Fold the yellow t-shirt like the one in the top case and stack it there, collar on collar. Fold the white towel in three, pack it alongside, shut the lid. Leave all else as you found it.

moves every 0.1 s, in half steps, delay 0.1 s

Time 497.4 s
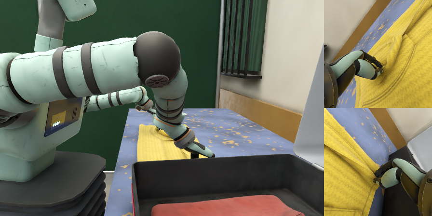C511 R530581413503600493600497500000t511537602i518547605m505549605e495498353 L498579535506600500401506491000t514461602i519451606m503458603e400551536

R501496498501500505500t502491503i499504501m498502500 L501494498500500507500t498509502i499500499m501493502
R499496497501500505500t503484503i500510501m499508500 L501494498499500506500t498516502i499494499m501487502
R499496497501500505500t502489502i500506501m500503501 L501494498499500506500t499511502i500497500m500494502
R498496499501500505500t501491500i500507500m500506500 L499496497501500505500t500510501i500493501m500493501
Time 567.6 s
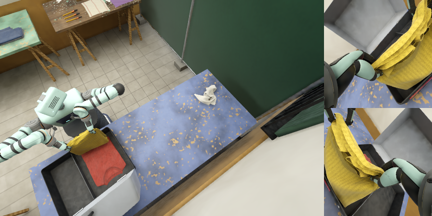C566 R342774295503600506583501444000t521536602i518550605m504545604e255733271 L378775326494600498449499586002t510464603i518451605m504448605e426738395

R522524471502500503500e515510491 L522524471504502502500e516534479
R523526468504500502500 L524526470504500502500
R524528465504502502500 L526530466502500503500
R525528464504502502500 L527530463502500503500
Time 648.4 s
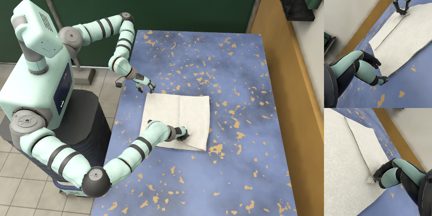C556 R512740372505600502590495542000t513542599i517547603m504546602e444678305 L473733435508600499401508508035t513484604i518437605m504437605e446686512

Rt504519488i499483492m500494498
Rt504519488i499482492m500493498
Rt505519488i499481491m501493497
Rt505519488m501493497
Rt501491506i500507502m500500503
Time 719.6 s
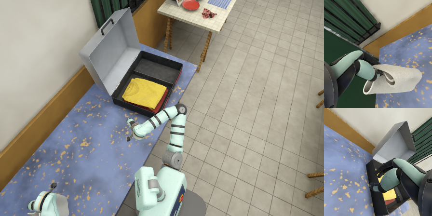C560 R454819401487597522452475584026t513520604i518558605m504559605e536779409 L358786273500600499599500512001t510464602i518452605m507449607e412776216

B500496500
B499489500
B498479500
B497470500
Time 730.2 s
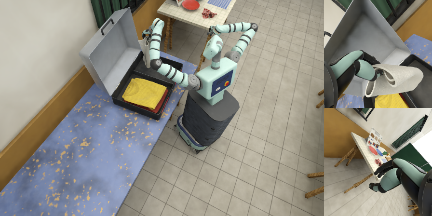C560 R625820646499597525499475597026t513520604i518558605m504559605e701779613 L479786581499600499593500462001t511464602i518451605m507449607e498776504

B505487494
Li499524487 B502494497
hold
hold
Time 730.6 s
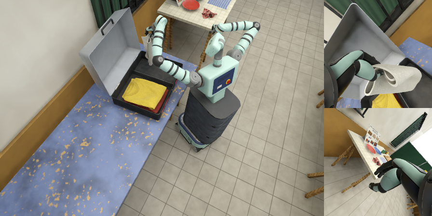C560 R629820649500597525500475597026t513520604i518558605m504559605e704779615 L482786585499600499592500461001t511464602i517451605m507449607e500776509

hold
hold
hold
hold
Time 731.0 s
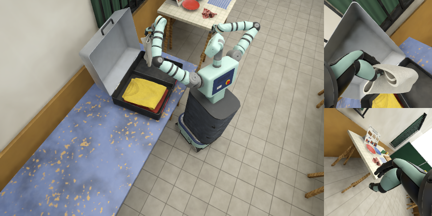C560 R629820649500597525500475597026t513520604i518558605m504559605e704779615 L482786585499600499592500461001t511464602i517451605m507449607e500776509

hold
hold
hold
hold
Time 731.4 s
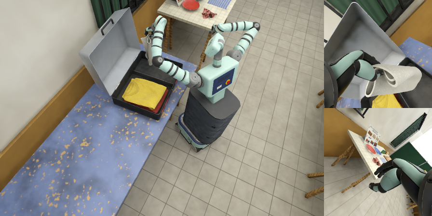C560 R629819648500597525500475597026t513520604i518558605m504559605e704779615 L482786585499600499592500461001t511464602i517451605m507449607e500776509

hold
hold
hold
hold
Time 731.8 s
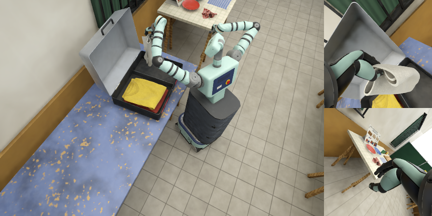C560 R629819649500597525500475597026t513520604i518558605m504559605e704779615 L482786585499600499592500461001t511464602i517451605m507449607e500776509

hold
hold
hold
hold
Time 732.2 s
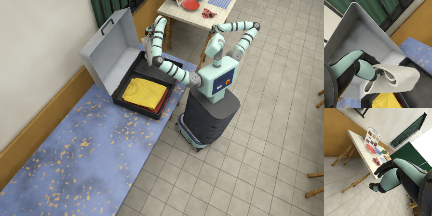C560 R629819649500597525500475597026t513520604i518558605m504559605e704779615 L482786585499600499592500461001t511464602i517451605m507449607e500776509

hold
hold
hold
hold
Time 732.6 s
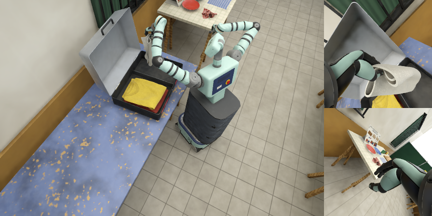C560 R629819649500597525500475597026t513520604i518558605m504559605e704779615 L482786585499600499592500461001t511464602i517451605m507449607e500776509

hold
hold
hold
hold
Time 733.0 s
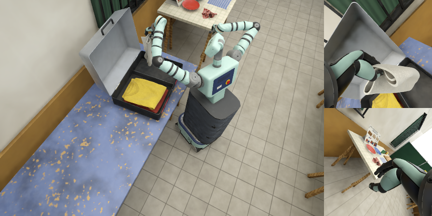C560 R629819649500597525500475597026t513520604i518558605m504559605e704779615 L482786585499600499592500461001t511464602i517451605m507449607e500776509

hold
hold
hold
hold
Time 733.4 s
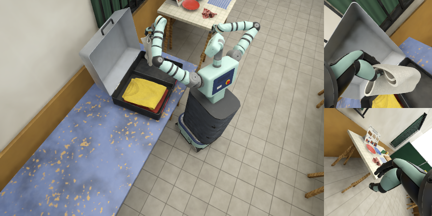C560 R629819649500597525500475597026t513520604i518558605m504559605e704779615 L482786585499600499592500461001t511464602i517451605m507449607e500776509

hold
hold
hold
hold
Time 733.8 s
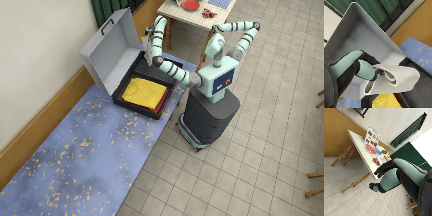C560 R629819649500597525500475597026t513520604i518558605m504559605e704779615 L482786585499600499592500461001t511464602i517451605m507449607e500776509

hold
hold
hold
hold
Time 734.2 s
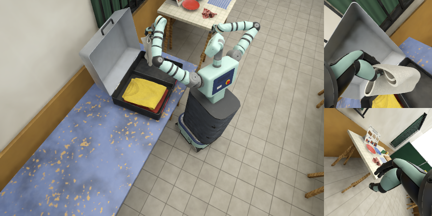C560 R629819649500597525500475597026t513520604i518558605m504559605e704779615 L482786585499600499592500461001t511464602i517451605m507449607e500776509

hold
hold
hold
hold
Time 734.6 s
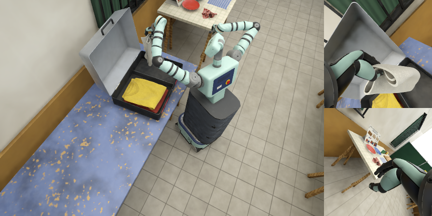C560 R629819649500597525500475597026t513520604i518558605m504559605e704779615 L482786585499600499592500461001t511464602i517451605m507449607e500776509

hold
hold
hold
hold
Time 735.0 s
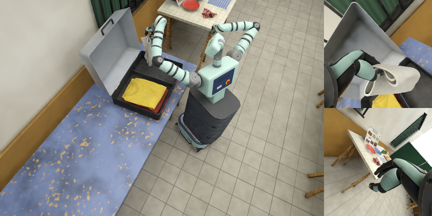C560 R629819649500597525500475597026t513520604i518558605m504559605e704779615 L482786585499600499592500461001t511464602i517451605m507449607e500776509

hold
hold
hold
hold
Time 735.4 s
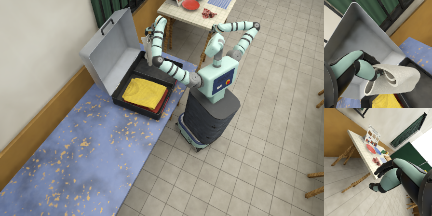C560 R629819649500597525500475597026t513520604i518558605m504559605e704779615 L482786585499600499592500461001t511464602i517451605m507449607e500776509

hold
L496500498500502500500
L488504498500504500500
L484508498500506500500
L484510496500508500500m498517491
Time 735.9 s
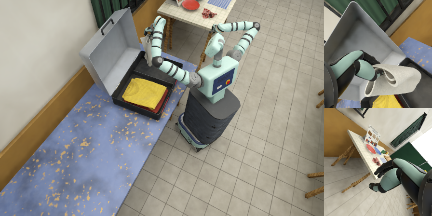C560 R629819649500597525500475597026t513520604i518558605m504559605e704779615 L480787585499600499591500459001t511464602i517451605m507449607e499777509

L482512496502508500500
L482514496502508500500
L482518498500508500500
L482520498500510500500
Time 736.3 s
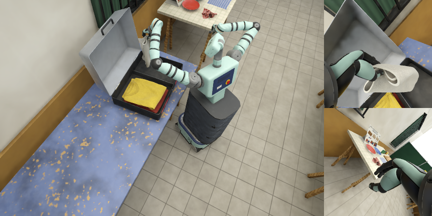C560 R629819648500597525500475597026t513520604i518558605m504559605e704779615 L475791585499600499588500453002t511465602i518451605m508449607e497781507

L482524498502510500500
L484524498502510500500
L486526498500510500500
L486526498500510500500
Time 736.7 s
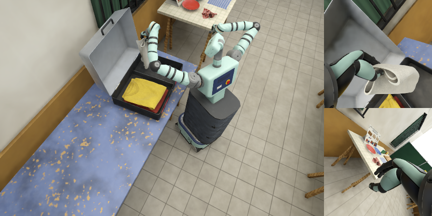C560 R629819649500597525500475597026t513520604i518558605m504559605e704779615 L471797585500600500584500446002t512465602i518451605m508449607e495785505

L488528498500512500500
L490528498502512500500
L490528498502510500500
L492526498500510500500
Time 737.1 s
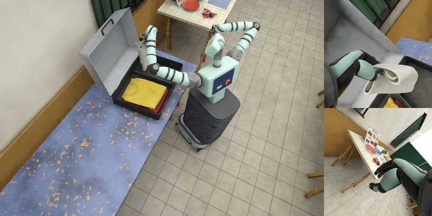C560 R629819649500597525500475597026t513520604i518558605m504559605e704779615 L468805585500600500580500439002t512465602i518451605m508449607e493790502

L494524498500508500500
L494524498500508500500
L496520498500508500500
L496518498502508498500
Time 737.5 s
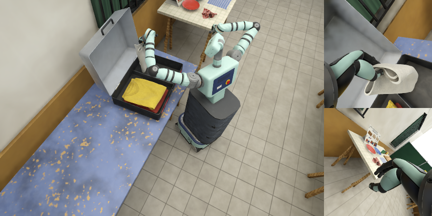C560 R629819649500597525500475597026t513520604i518558605m504559605e704779615 L467810585500600500575500434002t512465602i518451605m508449607e492793500

L498516498502506498500
L498512498500504500500
L500506500
L502498500500502500500
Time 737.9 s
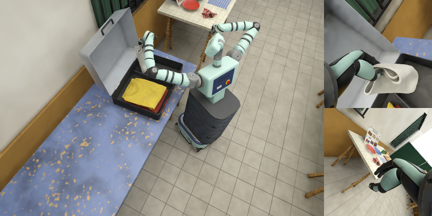C560 R629819648500597525500475597026t513520604i518558605m504559605e704779615 L466814585500600500573500432002t512465602i518451605m508449606e492794499

hold
hold
hold
hold
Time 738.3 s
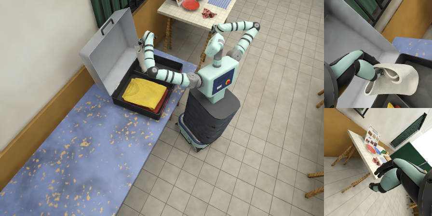C560 R629819649500597525500475597026t513520604i518558605m504559605e704779615 L466814585500600500573500431002t512465602i518451605m508449606e492794499

hold
L504496500
hold
hold
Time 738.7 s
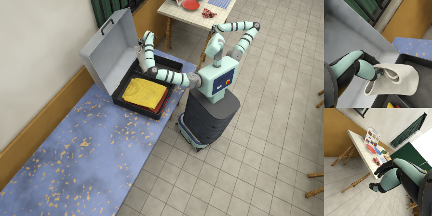C560 R629819649500597525500475597026t513520604i518558605m504559605e704779615 L466814585500600500573500432002t512465602i518451605m508449606e492794499

hold
hold
hold
hold
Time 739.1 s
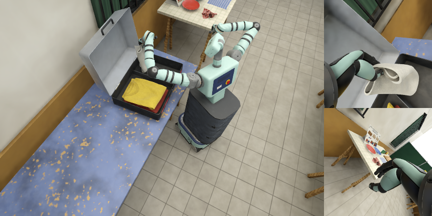C560 R629819649500597525500475597026t513520604i518558605m504559605e704779615 L466814585500600500573500431002t512465602i518451605m508449606e492794499

hold
hold
L498502498
L494506500
L492506502
